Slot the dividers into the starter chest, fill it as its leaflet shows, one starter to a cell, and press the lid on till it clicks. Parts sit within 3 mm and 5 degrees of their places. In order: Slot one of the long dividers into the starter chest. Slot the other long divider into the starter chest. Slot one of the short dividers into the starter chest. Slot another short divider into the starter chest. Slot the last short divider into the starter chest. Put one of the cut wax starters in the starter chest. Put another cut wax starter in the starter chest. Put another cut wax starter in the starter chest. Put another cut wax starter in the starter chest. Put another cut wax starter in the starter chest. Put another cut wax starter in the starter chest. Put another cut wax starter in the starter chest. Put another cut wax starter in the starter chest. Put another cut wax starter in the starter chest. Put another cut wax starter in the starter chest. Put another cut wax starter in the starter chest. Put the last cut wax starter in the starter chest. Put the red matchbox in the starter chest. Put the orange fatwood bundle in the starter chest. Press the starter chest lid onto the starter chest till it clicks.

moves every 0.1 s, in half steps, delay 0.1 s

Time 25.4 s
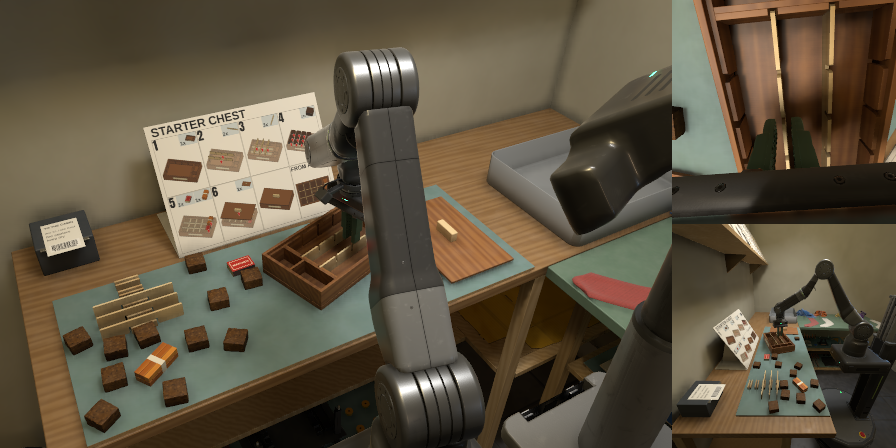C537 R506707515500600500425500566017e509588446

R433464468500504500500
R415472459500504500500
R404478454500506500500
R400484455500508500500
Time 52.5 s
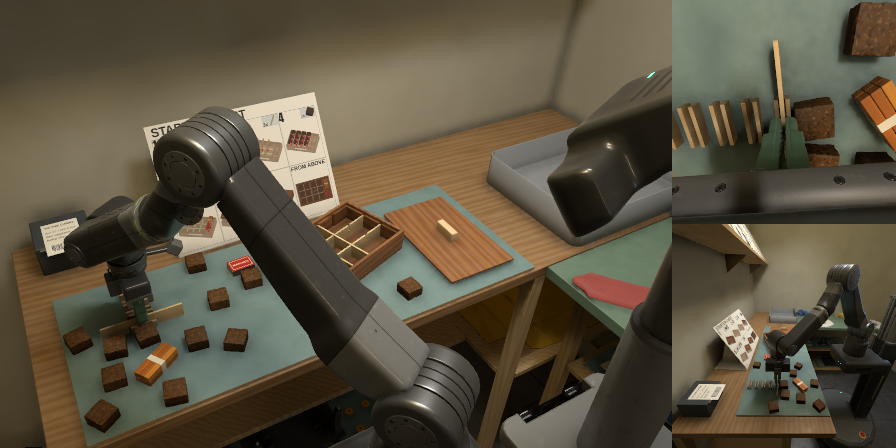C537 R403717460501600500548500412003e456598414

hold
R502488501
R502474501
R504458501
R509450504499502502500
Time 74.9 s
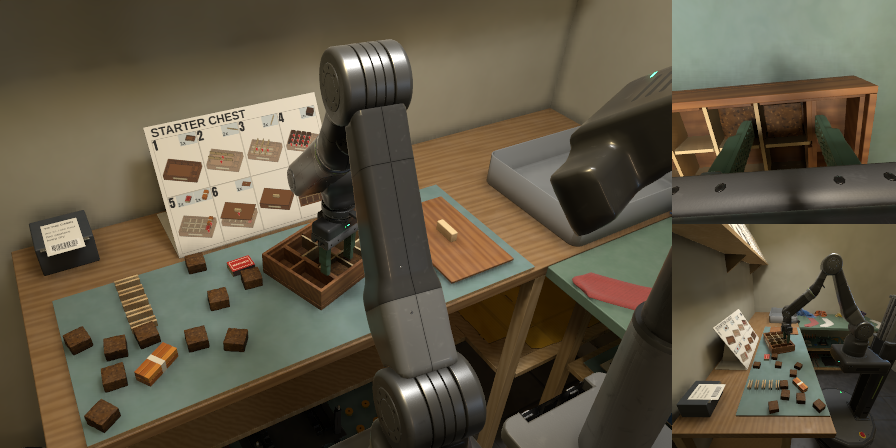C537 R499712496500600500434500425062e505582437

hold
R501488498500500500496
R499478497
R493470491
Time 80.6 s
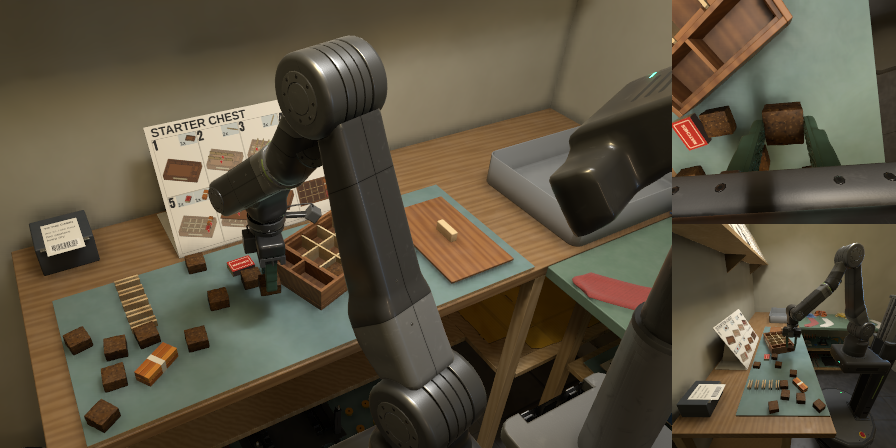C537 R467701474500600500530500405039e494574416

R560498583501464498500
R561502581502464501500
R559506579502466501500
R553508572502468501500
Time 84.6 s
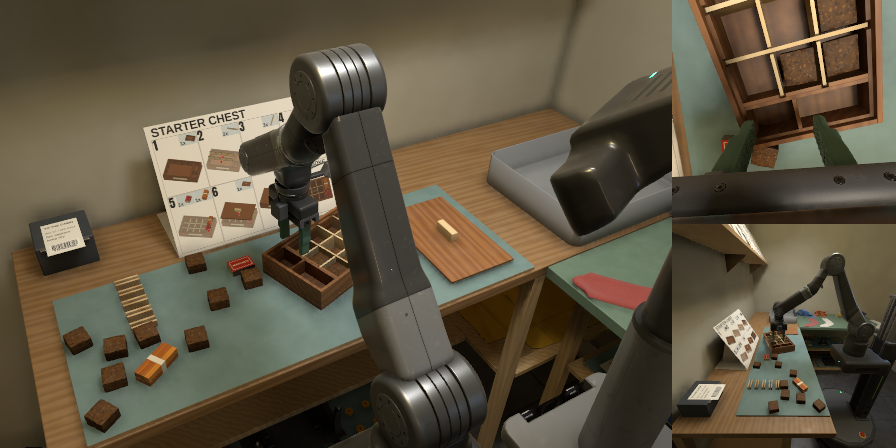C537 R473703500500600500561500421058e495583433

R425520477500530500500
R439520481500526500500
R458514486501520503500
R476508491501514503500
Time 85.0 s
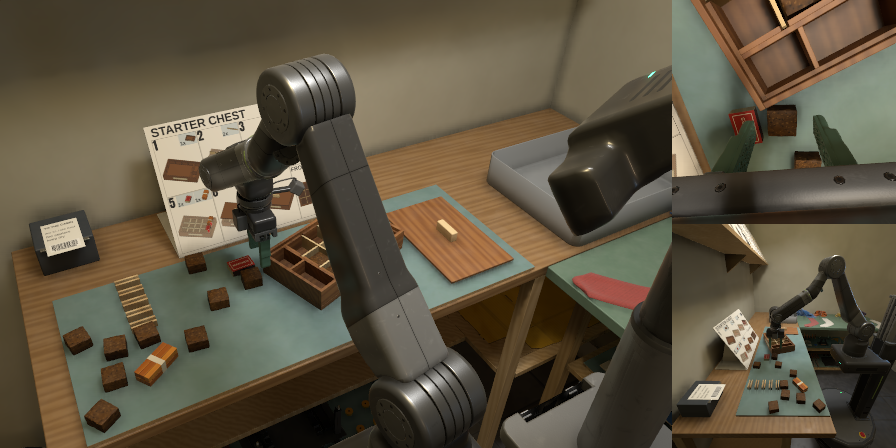C537 R455708495501600500540499408058e484587432

R491502495
hold
hold
hold
hold
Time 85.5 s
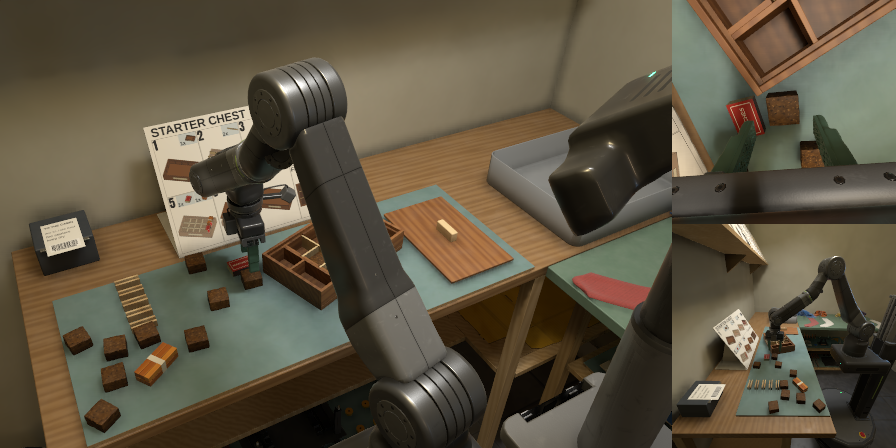C537 R453708494500600500536500407058e483588432

hold
R503500499
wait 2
R502498501
hold
R501504498
R501516498
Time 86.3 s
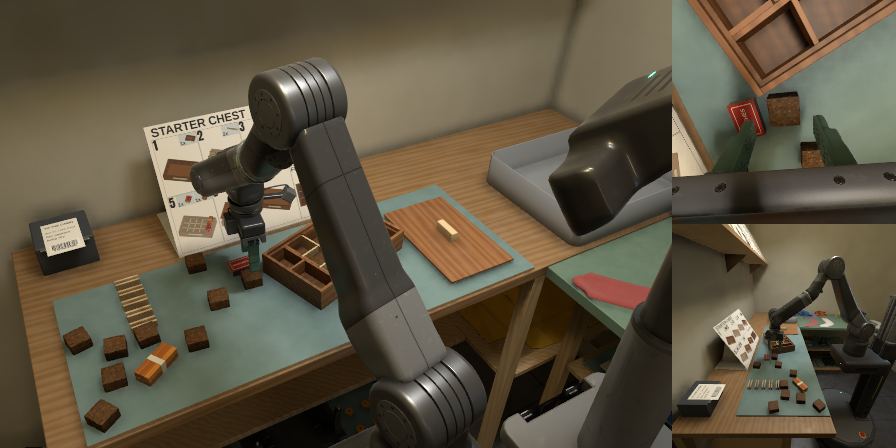C537 R453709495500600500536500407058e483588432

R500530500
R502542501
R503540499
R501528498
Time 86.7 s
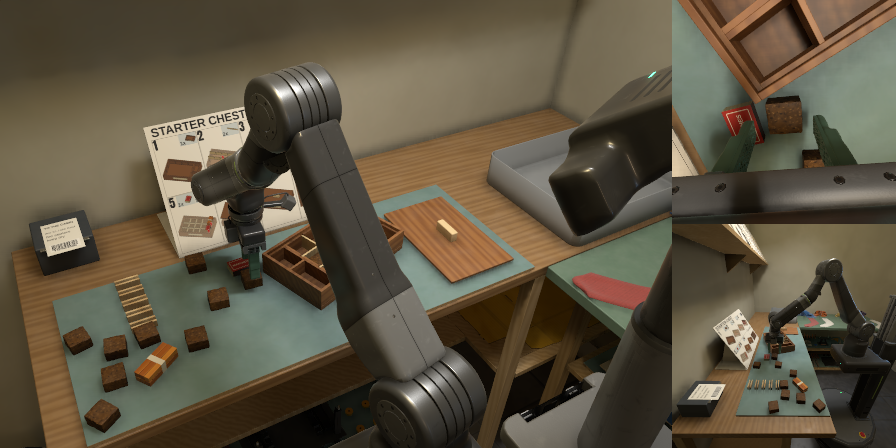C537 R453716495500600500536500407058e480592436

R501514498
hold
hold
R501498498500500500474
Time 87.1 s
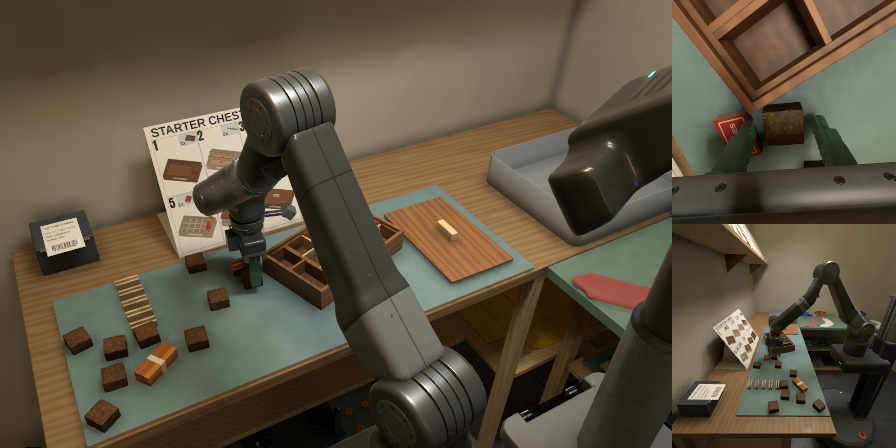C537 R453719494500600500536500407058e480593437

hold
hold
hold
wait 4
R502486501500500500490
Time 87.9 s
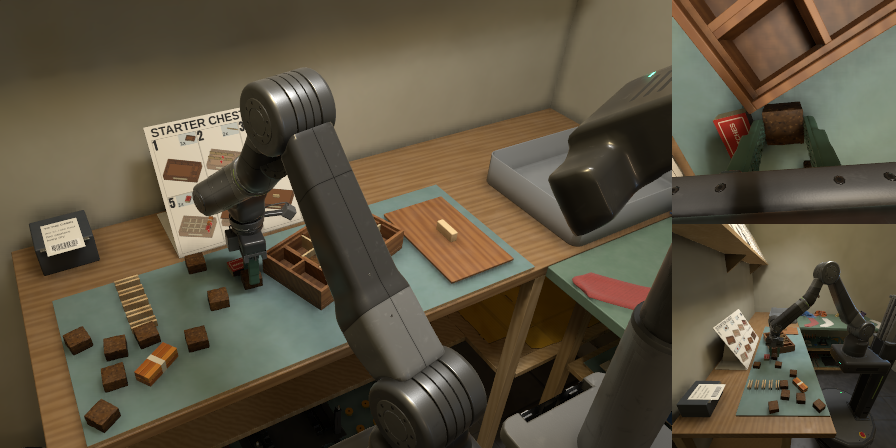C537 R453719494500600500536500407039e480593437

R502470501
R501446498
R503426499
R512420502500498500500
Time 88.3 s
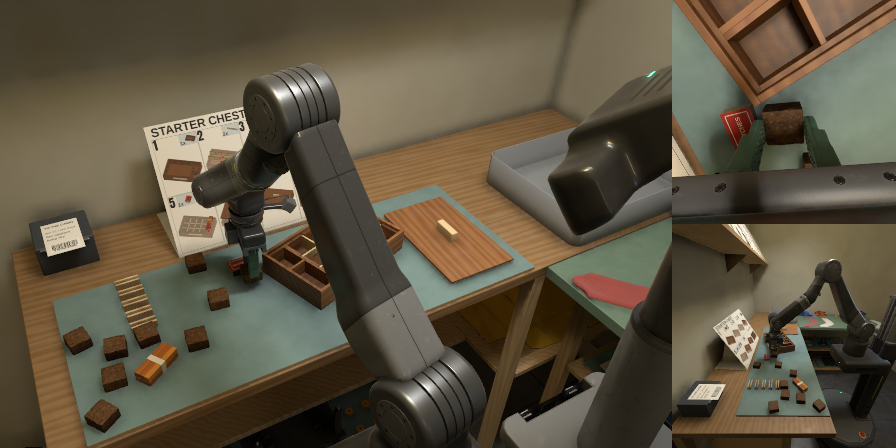C537 R453713495500600500536500407039e482590434

R524428509500494500500
R550448521500486500500
R576468532500480500500
R592488538500474500500
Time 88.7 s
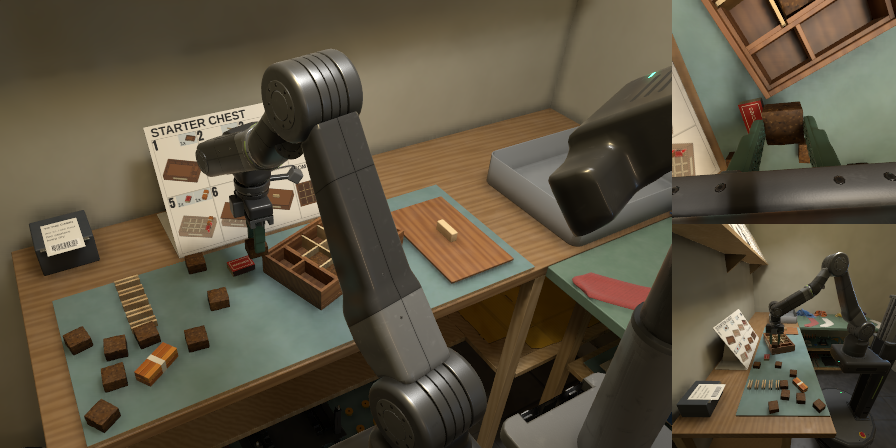C537 R461697498500600500543500410039e492582430

R599502543500470500500
R599516543500470500500
R597522542501470498500
R589522537501472498500
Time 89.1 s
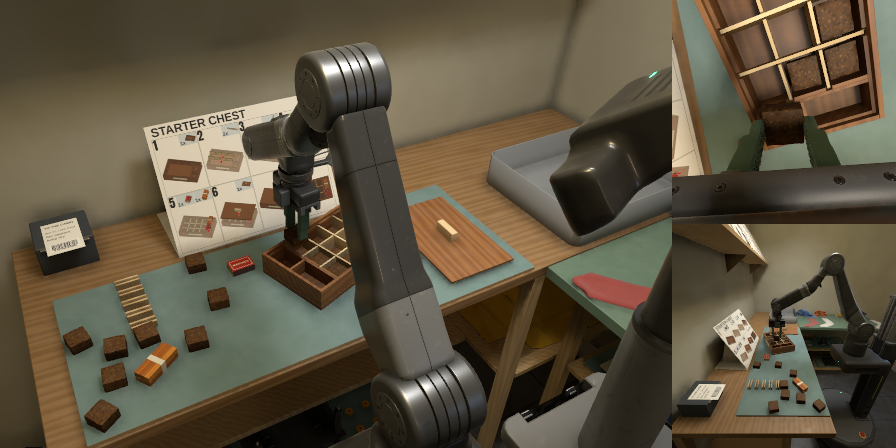C537 R479698506499600500560500420039e498583435

R576520530501476498500
R554516521501482498500
R532510512502488501500
R515504506502494501500
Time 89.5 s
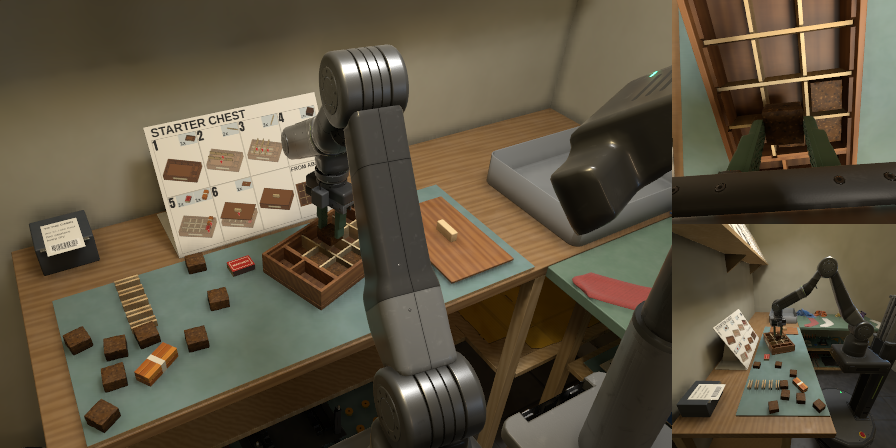C537 R497703514500600500574499433039e505586443

R504500500
hold
hold
hold
hold
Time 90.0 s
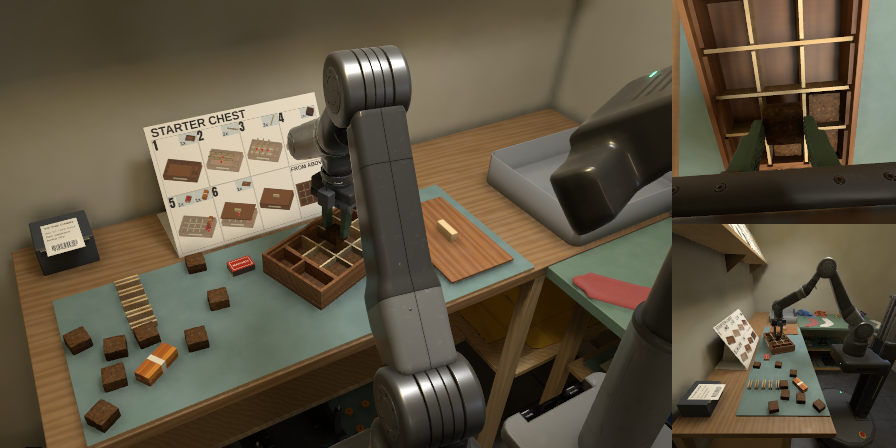C537 R498704514500600500575500434039e506586443

R499498497
hold
R499498497
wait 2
R499508497
R499518497
R501530498
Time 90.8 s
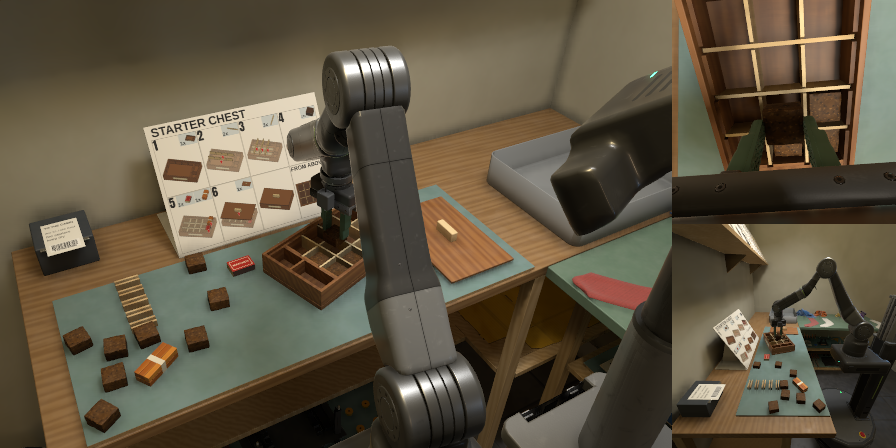C537 R497706514500600500575500434039e505587444

R501536498
R501530498
R501518498500500500523
R501508498
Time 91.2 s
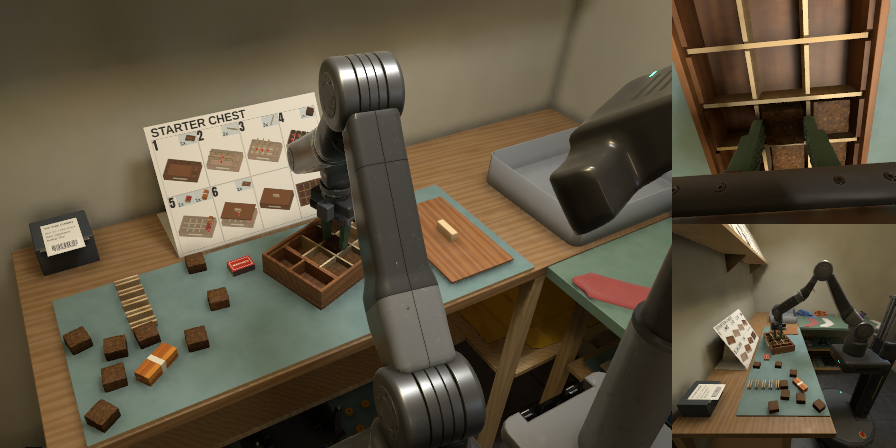C537 R498712514500600500575500434039e504590447

hold
hold
hold
hold
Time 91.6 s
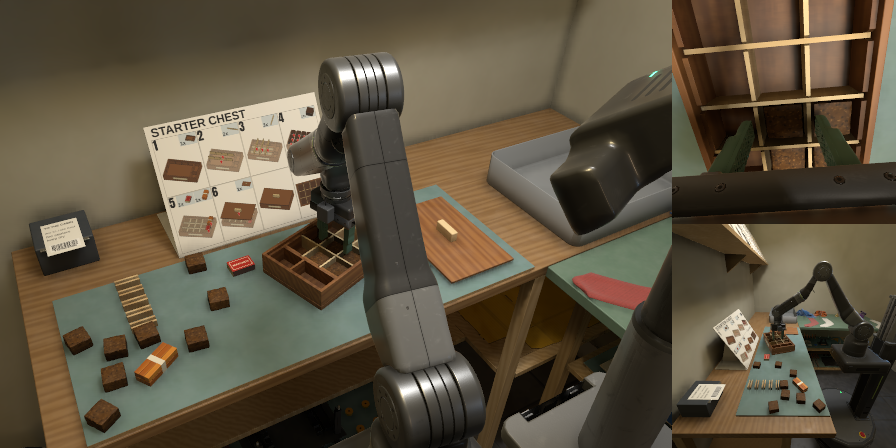C537 R498713514500600500575500434062e504590447

hold
R499486497
R499474497500500500496
R494458493
R485450488500502500500
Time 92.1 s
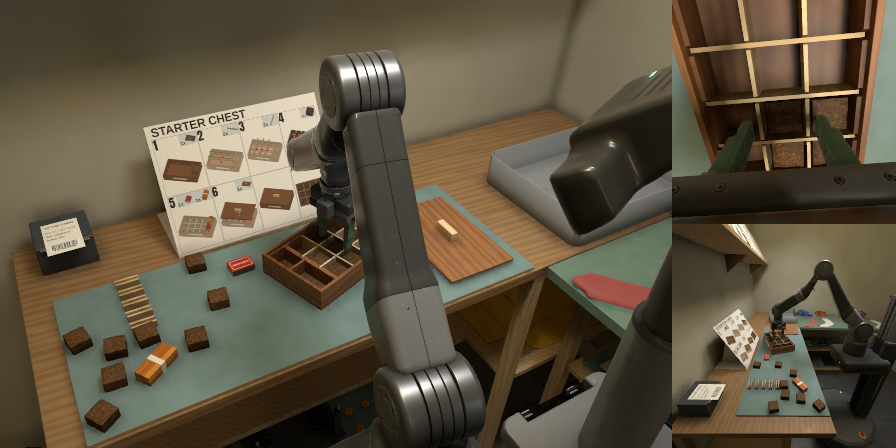C537 R497708514500600500575500434062e504588444

R465454474
R443464459500504500500
R426476448500508500500
R417486442500508500500
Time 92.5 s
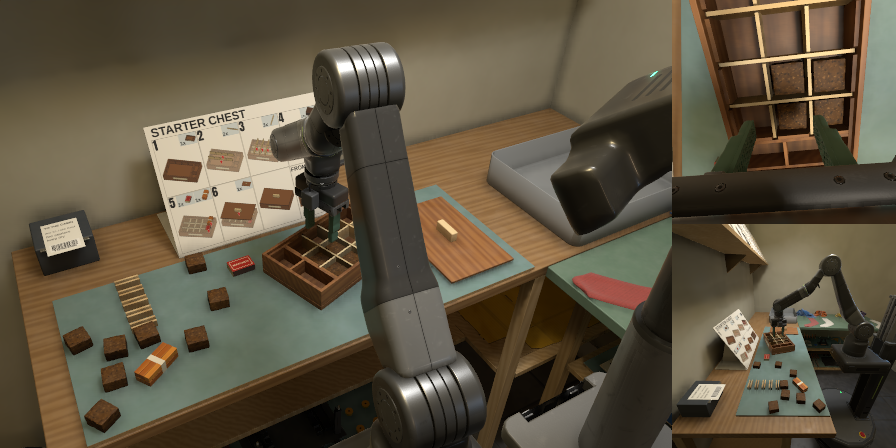C537 R488700507500600500573500432058e502583438

R415492441500510500500
R416496440500512500500
R416500440499512502500
R414502439499514502500
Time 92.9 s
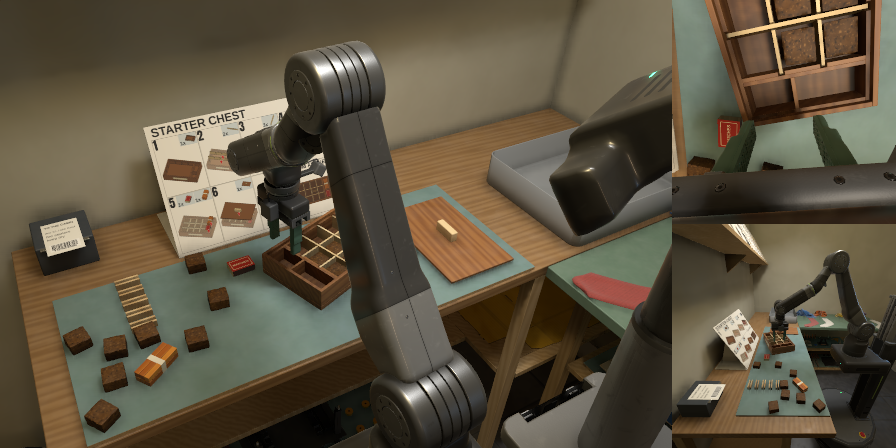C537 R469699495501600500567500426058e495580429

R416504440500514500500
R416506440500514500500
R415508441499516502500
R415508441499516502500
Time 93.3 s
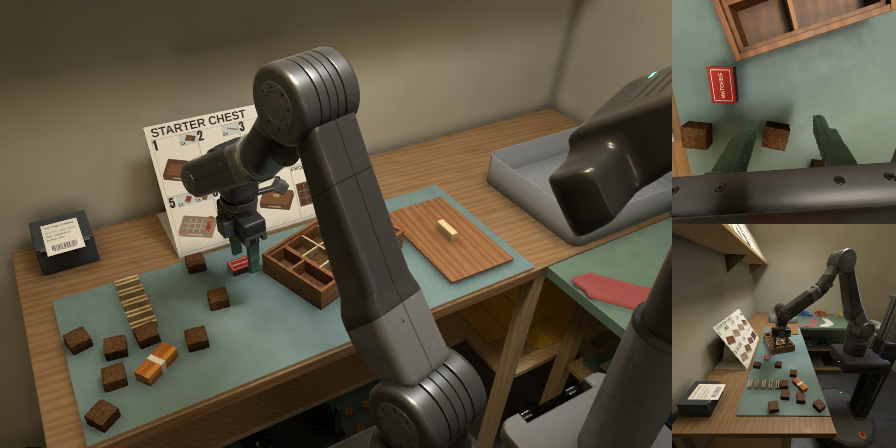C537 R447701480501600500557500418058e484581421

R416508440499516502500
R418508440499516502500
R417510442500514500500
R417512442500514500500
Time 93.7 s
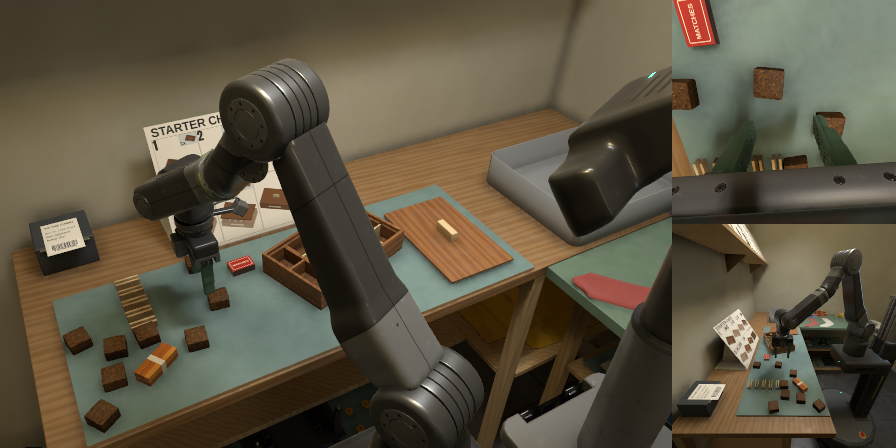C537 R431702469500600500548500412058e477582416

R416512440499514502500
R418512440499512502500
R417510442499512502500
R419512443499510502500
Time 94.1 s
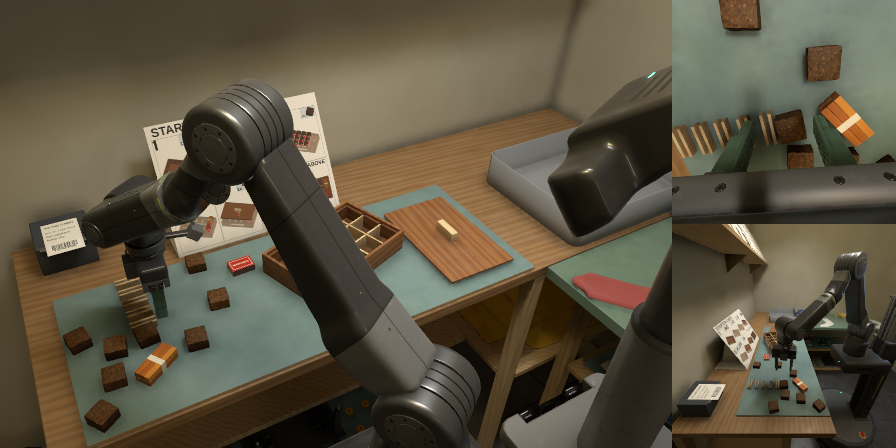C537 R412705456501600500539500408058e467586411

R428510448500508500500
R438508455500508500500
R457506468
R476504480499502502500
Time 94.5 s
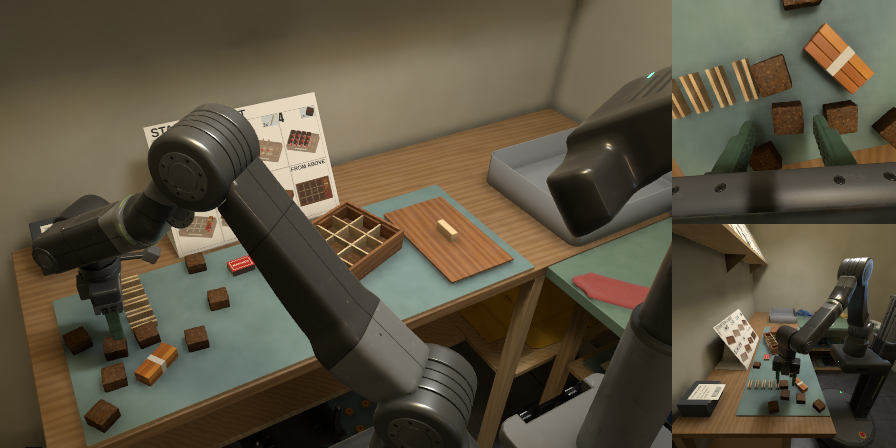C537 R396708445501600500533500406058e458592405

R490500492
hold
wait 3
R504498500
R506498500
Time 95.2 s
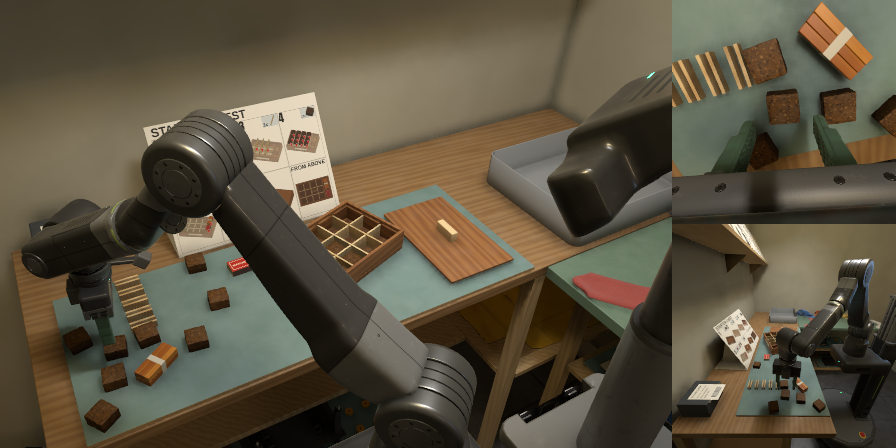C537 R394708444500600500532500405058e456593404

hold
hold
R502498501
hold
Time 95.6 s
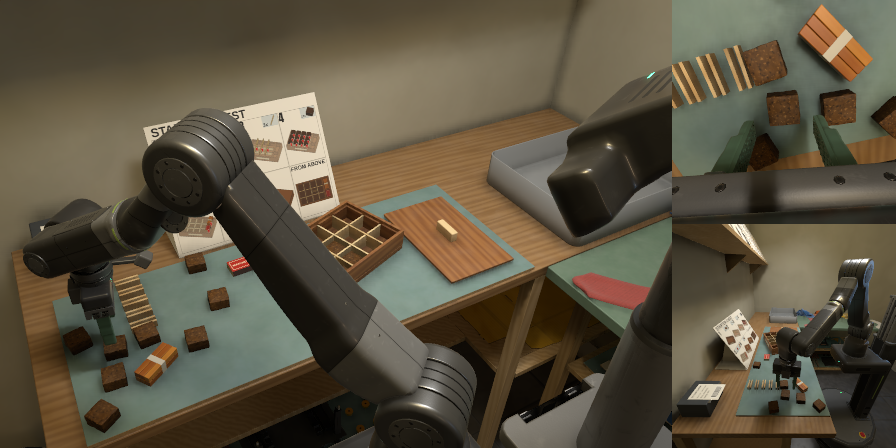C537 R394708444500600500532500405058e456593404

R503500499
R503510499
R504522500
R504536500
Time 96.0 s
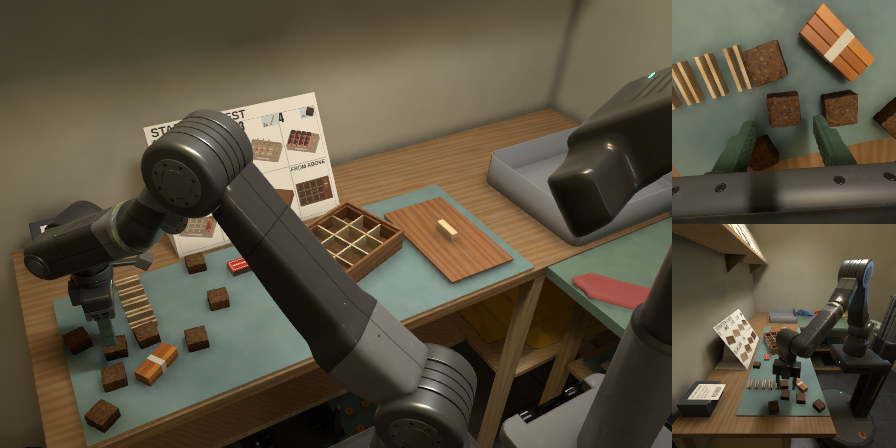C537 R394710444500600500532500405058e456594404

R502544501
R502538501
R503522499
hold
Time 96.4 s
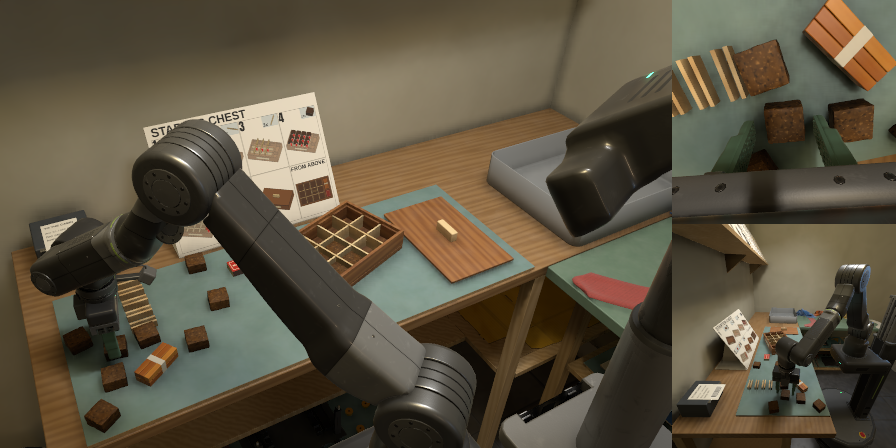C537 R394719444500600500532500405058e452598406

R503500499
R502498501500500500474
hold
hold
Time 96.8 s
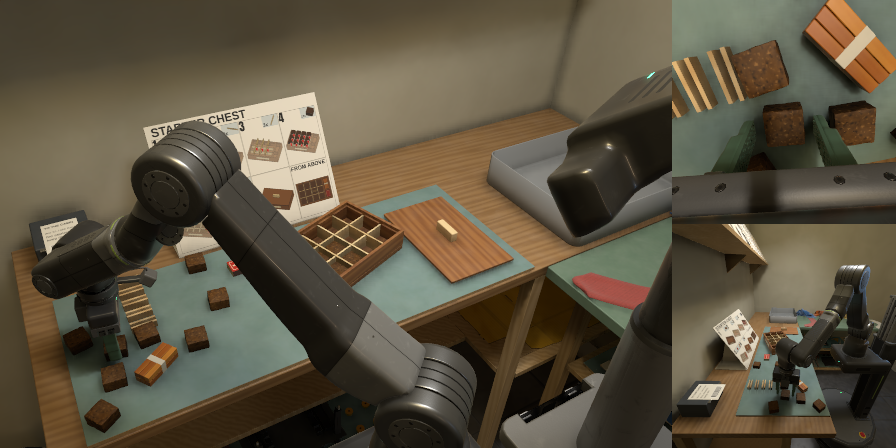C537 R395719444501600500532500405058e452599406

R503498499
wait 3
R503498499500500500490
hold
hold
R503486499
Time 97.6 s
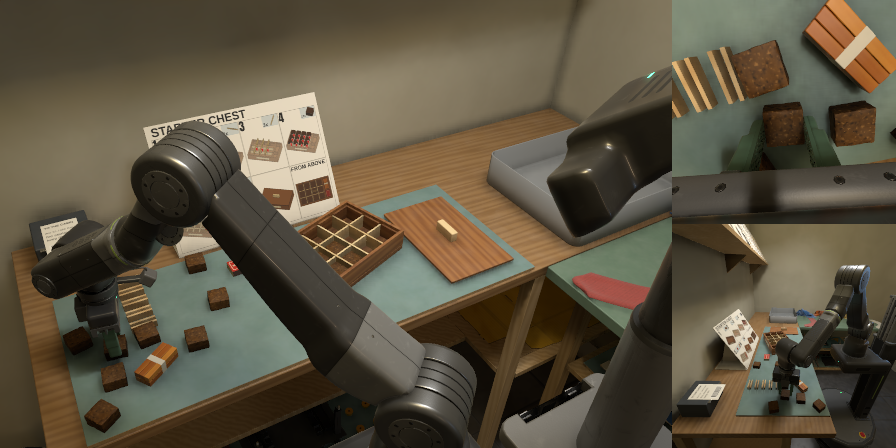C537 R395719444501600500532500405039e452599406

R504470501
R510450506499502502500
R522436515499504502500
R545436534500508500500
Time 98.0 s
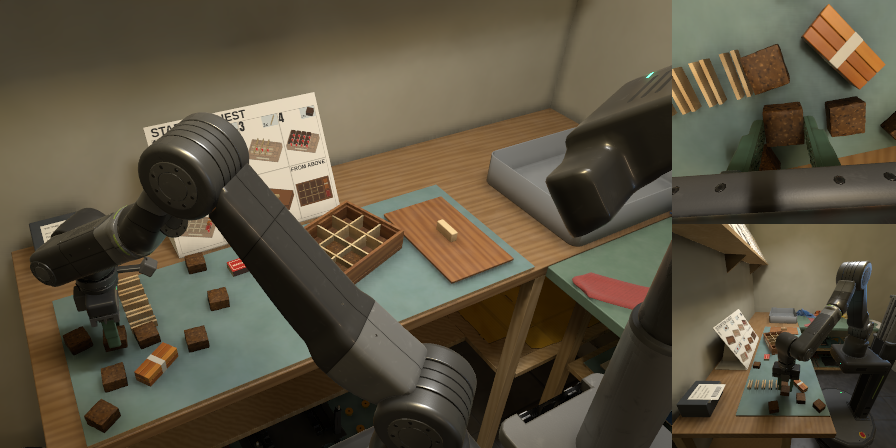C537 R396712445500600500531500405039e455595406

R563446552500512500500
R577460562500516500500
R582470566501520498500
R585480569501526498500
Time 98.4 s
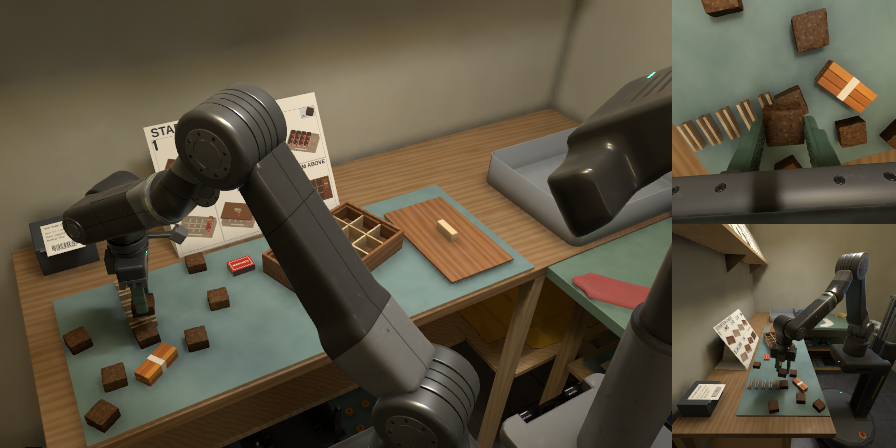C537 R410701457500600500522500402039e466587409

R585486569500528500500
R586490570500530500500
R586492570501532498500
R586498570501532498500
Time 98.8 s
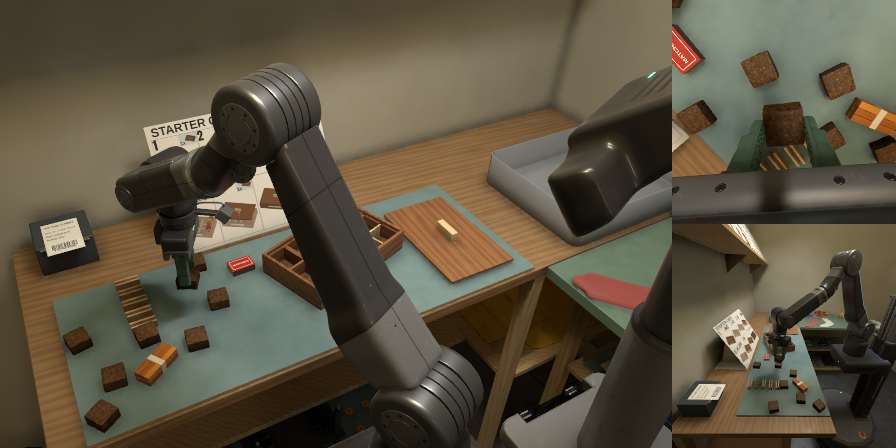C537 R428699473500600499499499400039e475583416

R585500569502532501500
R585500569502534501500
R585500567501534498500
R585504569501534498500
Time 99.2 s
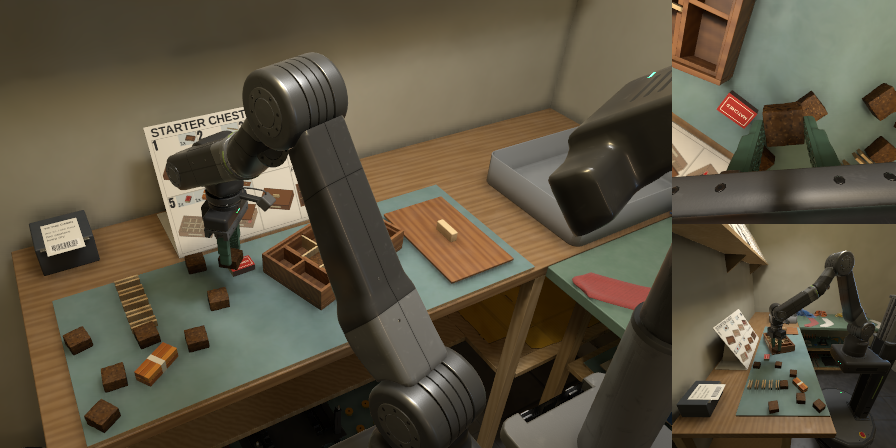C537 R449699490500600500471500404039e485583426

R585506569500534500500
R585506569500532500500
R585506569501528498500
R585508569503526499500
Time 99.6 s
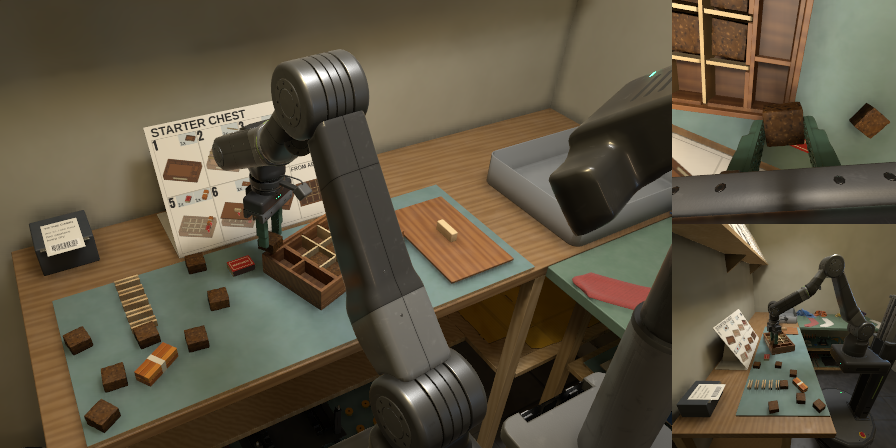C537 R468701506500600499449500414039e492586436

R583510567502524501500
R577508562500520500500
R565508553500516500500
R546506537501510498500
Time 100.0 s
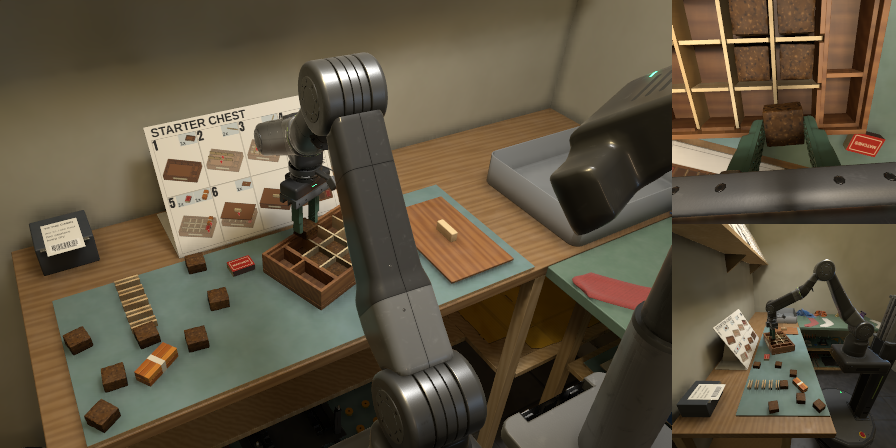C537 R484703520500600499436499423039e499590446

R528502522501506498500
R513500510
hold
hold
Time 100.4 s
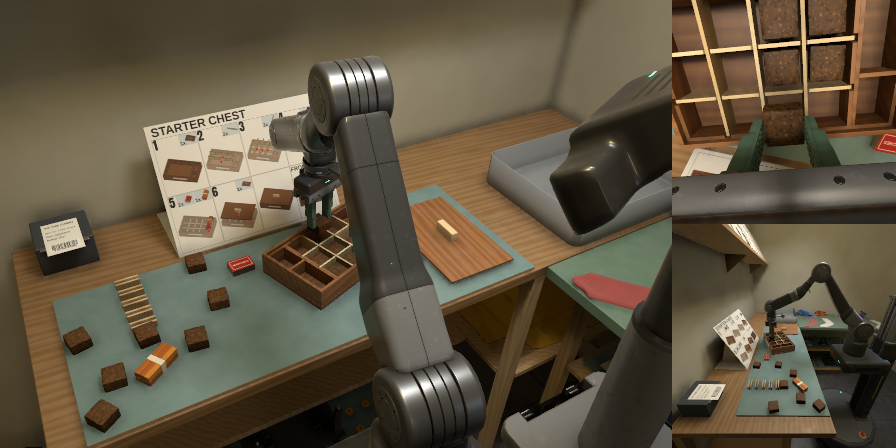C537 R488704523501600500434500425039e500592448

hold
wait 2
R498498495
hold
hold
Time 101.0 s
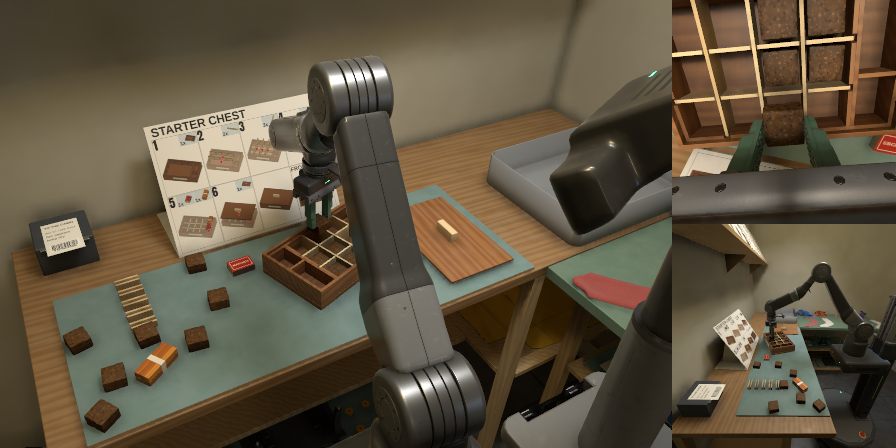C537 R488704523501600500434500425039e500592448

hold
R501508498
R501518498
R501530498502502501500
